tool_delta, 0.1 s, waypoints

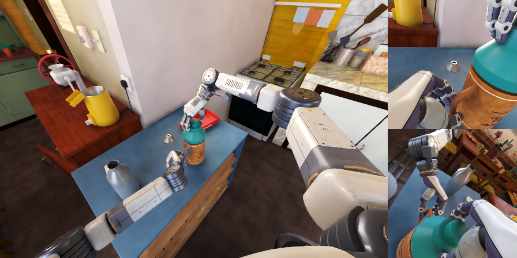R 2 469 530, -1 100 1, -83 0 -56, 56, tips 15 11 124, 24 82 125, 6 82 125, -10 43 56, -22 42 51. L -44 607 451, 46 71 54, 75 0 -66, 18, tips 15 -30 124, 21 -63 125, 4 -63 125, -12 -64 122, -28 -66 109. Base. Head -21 43. Camera 1471, 0 68 73, 100 0 0

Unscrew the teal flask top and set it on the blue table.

R502500504499502439486t501529494i498483498m500485497r500500500l500500500 L500500501500500500499t500498500i500500500m500500500r500500500l500499500 B500500500 E504500
